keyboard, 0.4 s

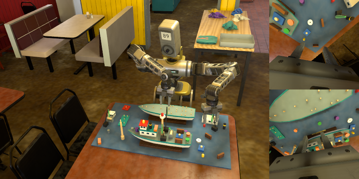R 143 989 1325, -5 99 -11, 92 0 -39, 44. L 398 992 1130, 2 99 -10, 98 0 18, 64. Base. Camera 1212, -4 55 84, 100 6 0

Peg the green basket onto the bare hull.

R> d24 f80 s28 k2 e2 j1 L> d29 f73 s57 k2 q9
